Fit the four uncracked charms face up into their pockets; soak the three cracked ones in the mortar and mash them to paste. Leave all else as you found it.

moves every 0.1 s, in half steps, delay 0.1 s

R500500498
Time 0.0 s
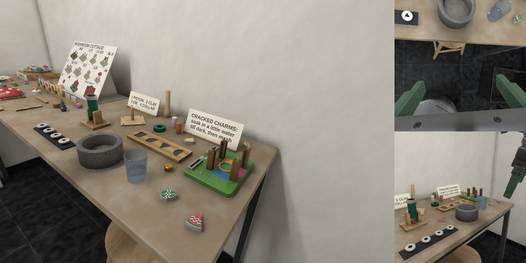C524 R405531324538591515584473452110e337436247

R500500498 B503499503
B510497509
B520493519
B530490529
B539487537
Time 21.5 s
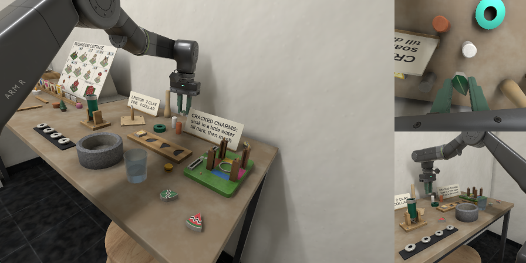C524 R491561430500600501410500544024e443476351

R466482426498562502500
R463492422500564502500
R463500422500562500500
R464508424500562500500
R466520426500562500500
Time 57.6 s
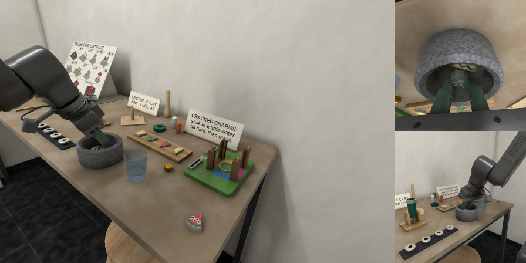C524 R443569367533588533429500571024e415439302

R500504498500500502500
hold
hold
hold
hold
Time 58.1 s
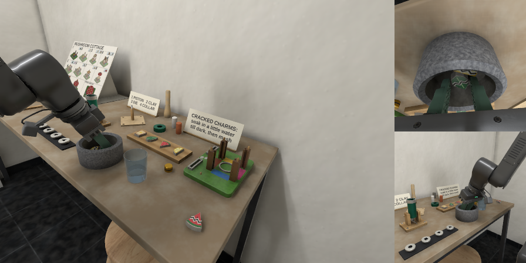C524 R443570366533588534429499571030e416440303

hold
R500484500
R500466500
R500450498
R501442496498498498500
R509448491493488493500
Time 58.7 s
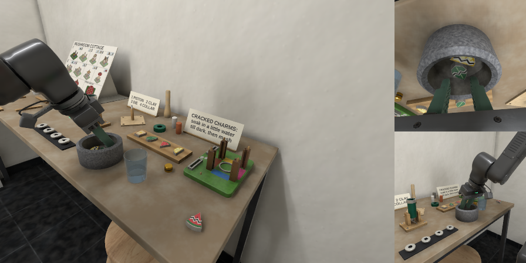C524 R443562366533588534429499570030e413437292

R518458484484474488522
R534466469478462483500
R547468459473454477500
R556476450469450476500
R562484447467450478500
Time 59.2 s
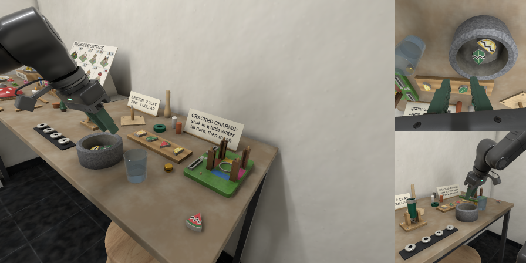C524 R451552359536589528413521544044e414435279

R564492447467448478500
R564496447465448478500
R561498445465448480500
R561498445465448482500
R563500445463448483500
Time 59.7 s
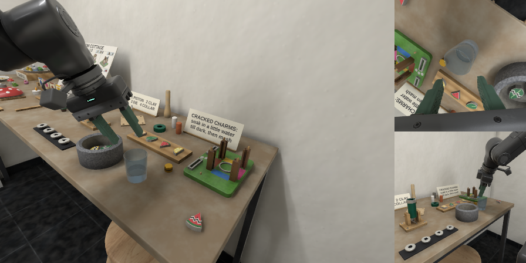C524 R468550345541589519410543490052e414435274

R564500447463450483500
R562500447464450485500
R561502445462448487500
R563506445462448487500
R564508447460448487500
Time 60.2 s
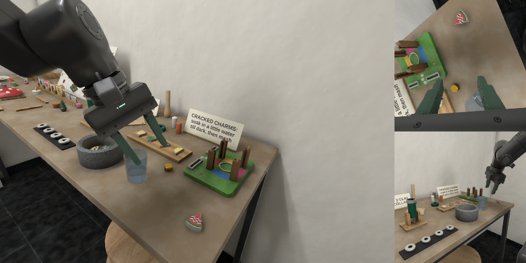C524 R484550331545589510433541438052e415435276

R562512447460450489500
R560518450460450491500
R556530454460450491500
R551540461460450491500
R539542473465458495500
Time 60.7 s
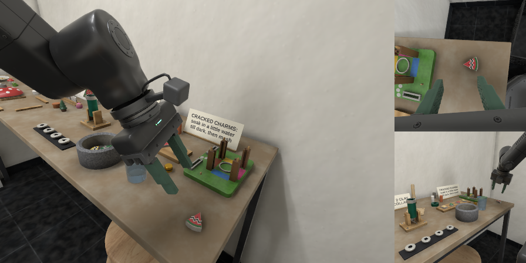C524 R500556318550586501474516405052e425436284

R526538482473468495500
R513522490486482498500
hold
R500498500
R500498500500500500500
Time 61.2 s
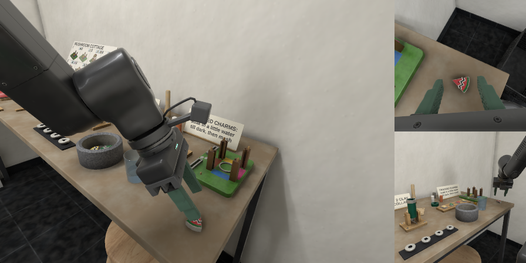C524 R505562314552585497493501400052e431438288

hold
hold
R506516501500502498500
R512536500
R516546500
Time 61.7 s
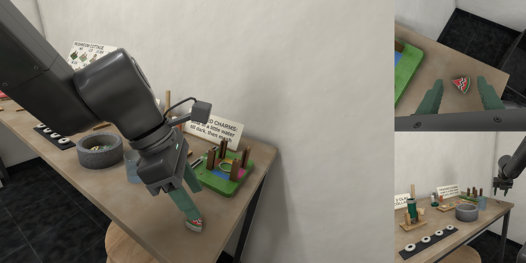C524 R506564314553585496493500400052e436439290

R514544498
R510534499
R506522499
hold
R500502500
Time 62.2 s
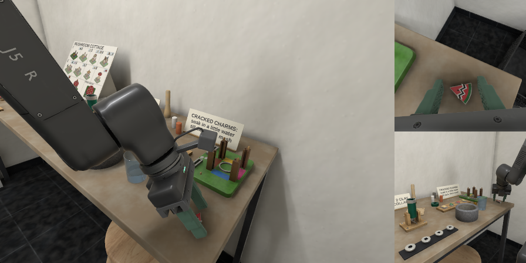C524 R509574314553585496492500400052e446443293

hold
R500500500500500500479
hold
hold
hold
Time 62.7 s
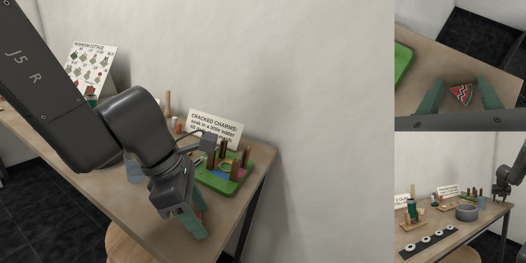C524 R509574314553585496493500400035e447443293

hold
hold
R498498500500500500495
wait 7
R498486500
R496470501
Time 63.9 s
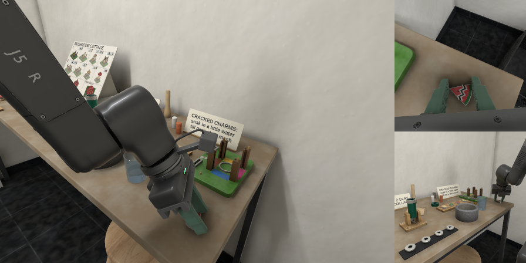C524 R509574314553585496493500400035e445442293

R487456508500494500500
R474446520500484500500
R452434537500476498500
R432430549500470498500
R413444562500468500500
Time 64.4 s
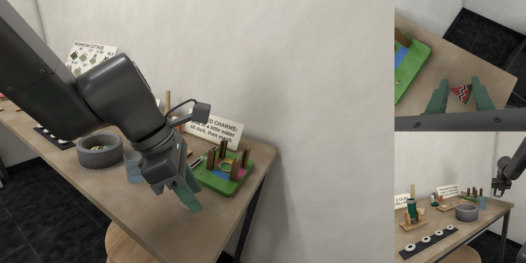C524 R502560320553584503506500400035e425437284

R404460569500466502500
R399478576498466502500
R397488578500464502500
R395498578500464502500
R395500576500466502500
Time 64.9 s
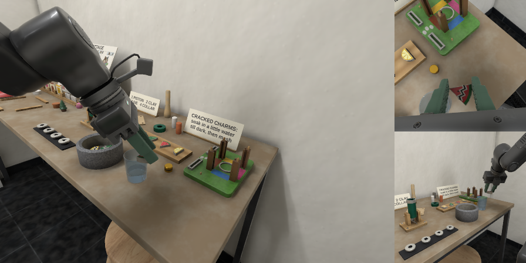C524 R476551339550585519536500407035e414435275

R393504579500466502500
R395506578500466502500
R399514574500466500500
R408520567502468500500
R432526551502474502500
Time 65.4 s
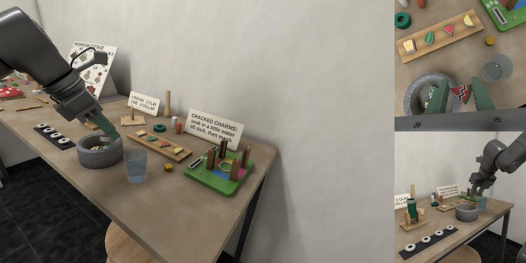C524 R448553359542585533563499422035e413436282

R456526534500482502500
R478518517
hold
hold
hold
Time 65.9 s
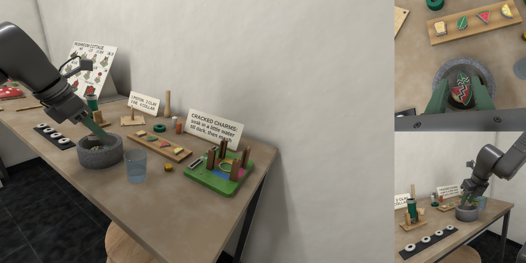C524 R440557365538585537571500429035e412436287

hold
hold
R504498499
hold
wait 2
R502522500
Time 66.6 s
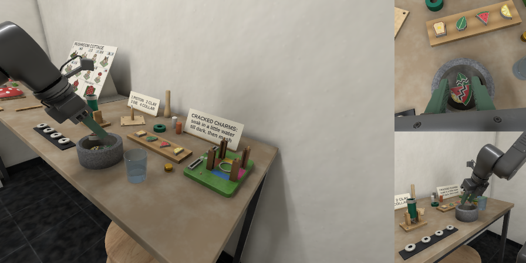C524 R440557365538585537571500429035e413436287

R502544500
R500548500
R498536498500498502510
R500518498500498502506
R502506498
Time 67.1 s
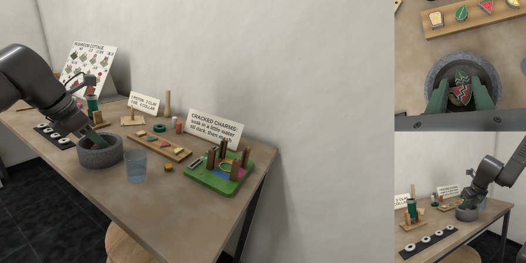C524 R441567365537585537571500430035e415438298

hold
hold
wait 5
R498500498
hold
hold
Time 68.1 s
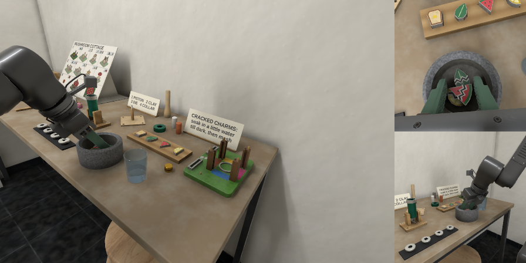C524 R440567365537585538571500430041e415438298

hold
R502488500
R502474500
R500462500
R501456496500502500500
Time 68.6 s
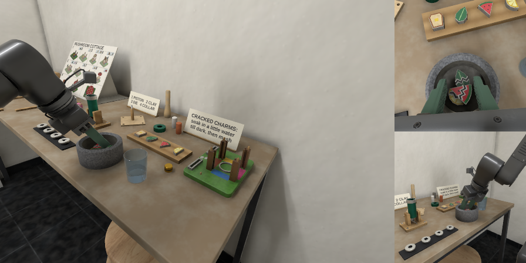C524 R441562365537585538571500430041e413437293

R512456486500508500500
R529460472500514500531
R552460451498522502500
R573460430499528504500
R587472422498532502500
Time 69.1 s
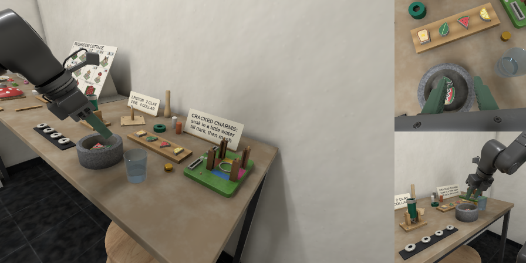C524 R451551355540586531560501420049e413435275

R587486424496532501500
R570506446496526501500
R548518469498518500500
R525516489500510498500
R510506497
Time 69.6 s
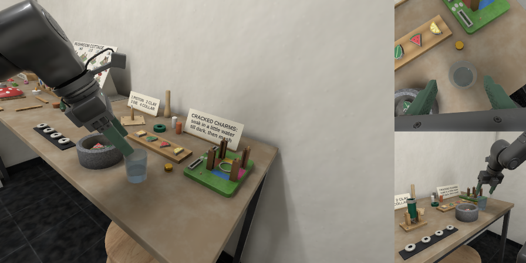C524 R466552343545587522543501410072e413435274

hold
hold
R508518503
R517538508
R521550509
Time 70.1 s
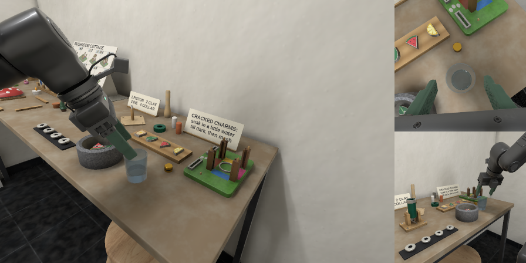C524 R468556344545586522543500410072e415435279

R521550509
R517540506
R511526505
R504510501
R500502500
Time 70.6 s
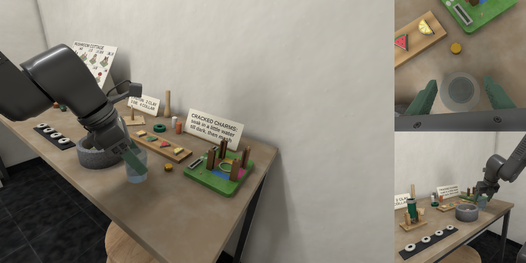C524 R472565345545587521543500410072e422437292

hold
R500498500500500500477
hold
hold
hold
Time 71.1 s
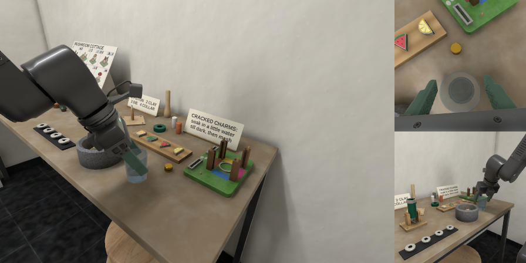C524 R472565345545587522543500410068e422437291

hold
hold
hold
R500500500500500500495
hold
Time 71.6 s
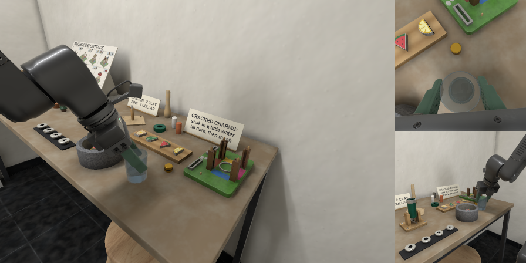C524 R472565345545587521543500410053e422437291

hold
R500486500
R500472500
R496468499498502502500
R488468500497506506500
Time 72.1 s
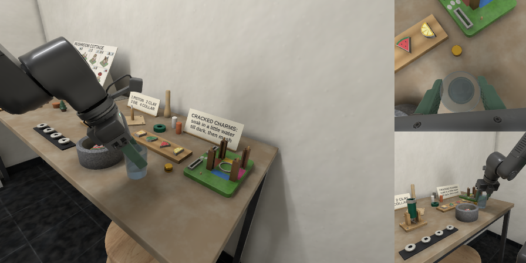C524 R472560345545587521542500409053e419436287

R473460506494510513500
R455450512491512521500
R432448519490514528500
R416454523490516530500
R411468526490516530500
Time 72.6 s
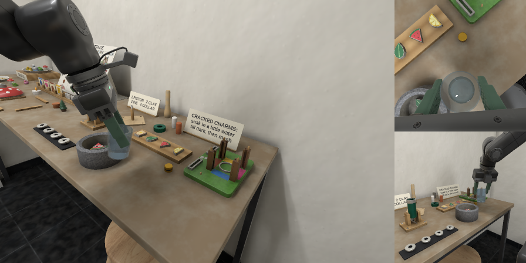C524 R458549349529595510532501405053e414435277

R411482526490516530500
R419494525493514525500
R426502522495514523500
R436508519495512521500
R442514518496512519500
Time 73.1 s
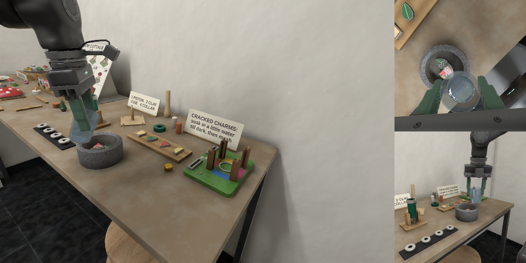C524 R437547355508600502520500402053e413436281

R448520517496510519500
R454524516496510517500
R463528513498510516500
R473530510500508514500
R487526508499506510500
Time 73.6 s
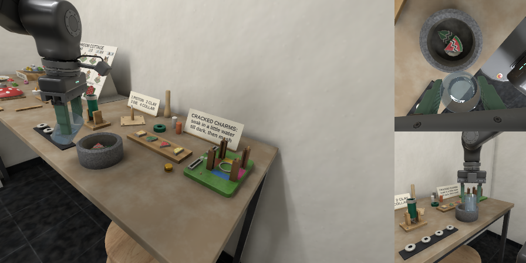C524 R425554359493600499511500401053e413437290

R497520504499504508500
R500510502
hold
hold
R504498497499500510500
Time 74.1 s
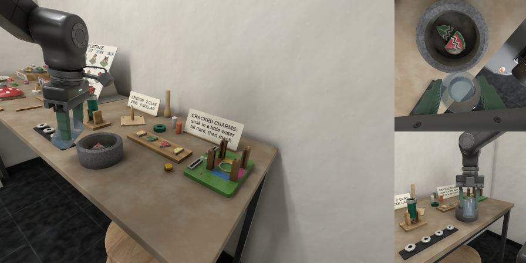C524 R425557360490599499509500400053e413437293

R508498499499500520500
R512498498498500529500
R512498498497500535500
R512500498495500539500
R512500500495500539500
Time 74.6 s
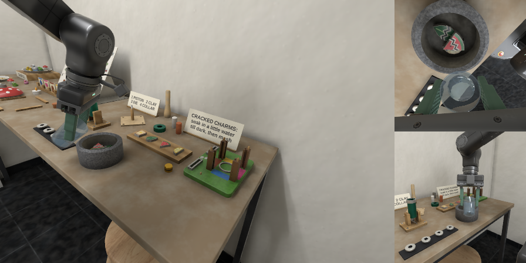C524 R427556360463593497509500400053e419439300

R508502501497500539500
R506504499497500539500
R506504499497500539500
R506504499497500537500
R506504499497500537500
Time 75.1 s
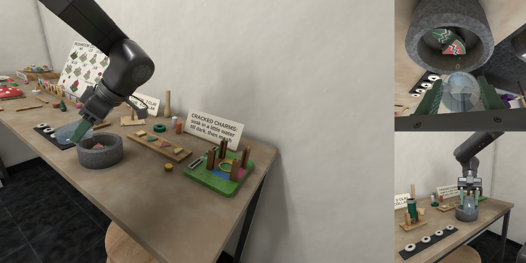C524 R429558360434575494509500400053e431444312

R504504499495500539500
R506504499497500539500
R506502499497500539500
R506500497497500535500
R504498497496500531500
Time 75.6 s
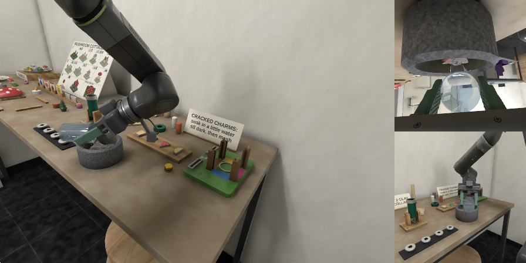C524 R431559360412547492509500400053e445454325

R502498498499500520500
R500498500500500512500
R500498498
hold
hold
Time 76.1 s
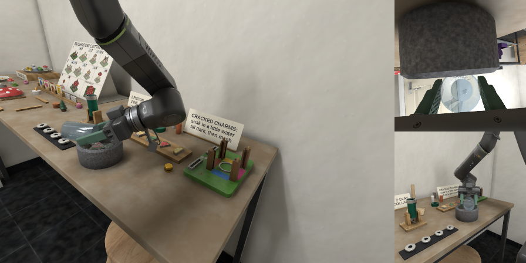C524 R431558360408537492509500400053e449458328

hold
hold
hold
hold
hold
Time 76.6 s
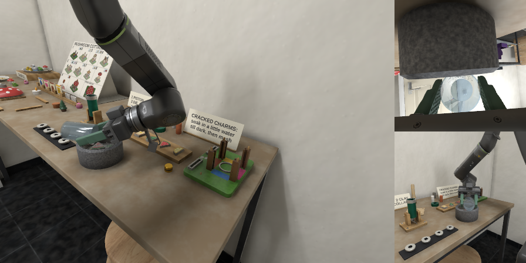C524 R431558360408537492509500400053e449458328

R496492499503500477500
R492486499504500455500
R487478496506500441500
R490474497505500435500
R503468494507498432500
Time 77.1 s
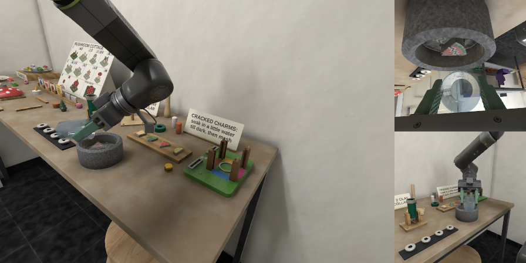C524 R429554360429570493509500400053e432445313

R521466487507494432500
R551464477509488434500
R577466470509482434500
R594478463512480436500
R602492460514480436500
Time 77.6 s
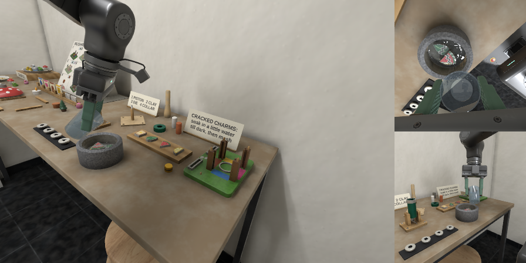C524 R444546354482598497521501402053e418436288

R602508462516480437500
R596520465516480439500
R583534471517482443500
R570544477517484447500
R549548486517486459500
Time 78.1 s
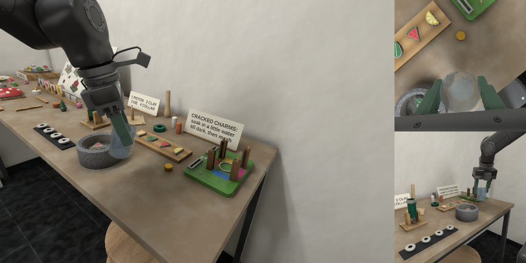C524 R468552346534593513537500407053e415435280

R529548492512488472500
R513546494506494485500
R503542496503498494500
R502534498
R502526498500500500515
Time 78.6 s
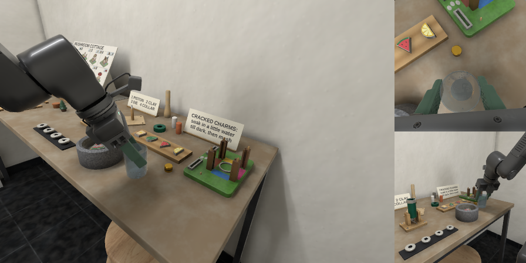C524 R472563345546586521542500409053e420437290

R502514498
hold
hold
hold
hold
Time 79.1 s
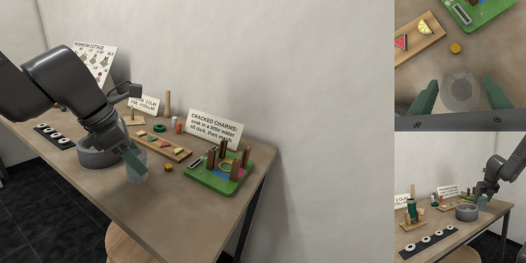C524 R472565345545586521542500409068e422437291

hold
hold
hold
hold
hold
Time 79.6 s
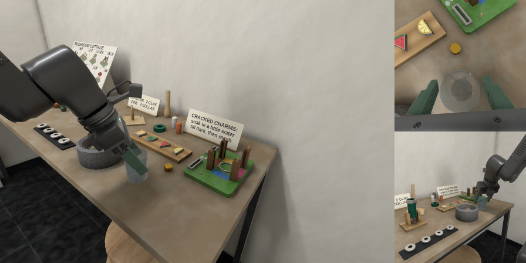C524 R472565345545586521542500409068e422437291

hold
hold
hold
hold
hold
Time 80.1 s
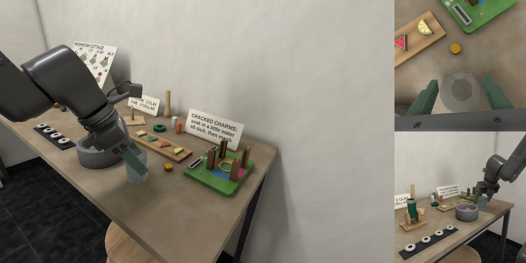C524 R472565345545586521542500409068e422437291

hold
hold
hold
hold
R494484497
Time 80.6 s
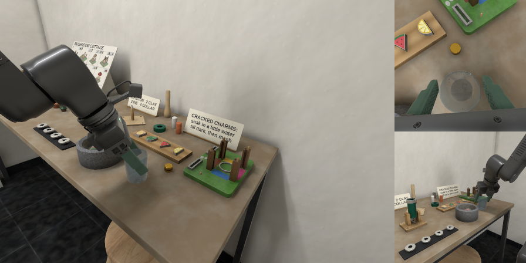C524 R472565345545586521542500409068e422437291

R487466494
R478450489
R474442489
R478450503
R487462526500502500482
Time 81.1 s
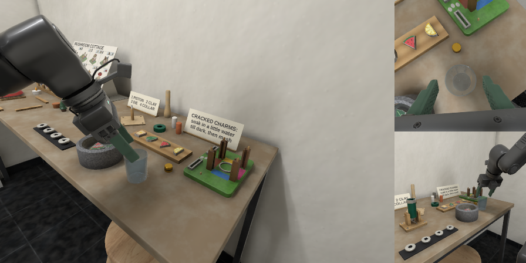C524 R467553344545586522543500409068e414435276

R495468557500506500500
R499468585500508498500
R500474609500508498500
R502480621500508498500
R502482625500508498500
